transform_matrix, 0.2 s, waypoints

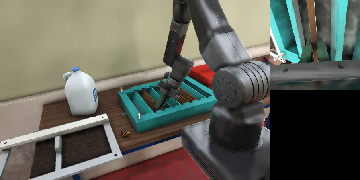R 400 104 45, 0 58 -82, 0 -82 -58, 9. Base. Camera -301 420 533, 86 -25 -45, -33 -94 -9
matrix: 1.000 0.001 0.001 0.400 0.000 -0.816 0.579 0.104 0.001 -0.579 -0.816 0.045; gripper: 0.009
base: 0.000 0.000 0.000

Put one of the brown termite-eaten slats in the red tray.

matrix: 0.996 -0.070 0.052 0.407 -0.087 -0.814 0.574 0.048 0.002 -0.576 -0.817 0.123; gripper: 0.000
base: 0.000 0.001 0.001
